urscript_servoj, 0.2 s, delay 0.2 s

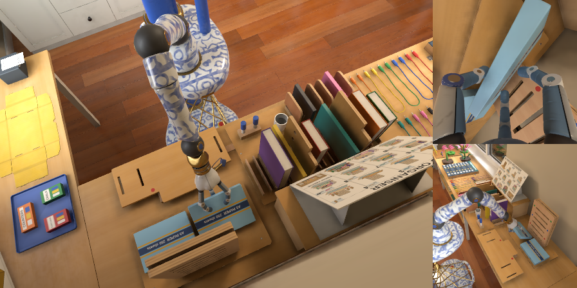R joints 25 46 15 102 34 -1 -52, 660 -108 93, 57 1 -82, 82 0 57, 55, tips 0 -38 147, 30 17 147, -30 17 147. Torso joints 518. Base. Camera 929 -125 1129, -42 9 -90, 39 92 -9
servoj([0.4385, 0.8000, 0.2663, 1.7862, 0.5922, -0.0172, -0.9078])
rq_move(156)
set_thumb([0.000, -0.038, 0.147])
set_index([0.030, 0.017, 0.147])
set_middle([-0.030, 0.017, 0.147])
set_torso([0.518])
set_base([0.000, 0.000, 0.0000])

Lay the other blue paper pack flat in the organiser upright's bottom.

servoj([0.4538, 0.8343, 0.2811, 1.7933, 0.5789, -0.0414, -0.9122])
rq_move(129)
set_thumb([0.000, -0.047, 0.146])
set_index([0.038, 0.022, 0.147])
set_middle([-0.038, 0.022, 0.147])
set_base([0.000, 0.000, 0.0001])
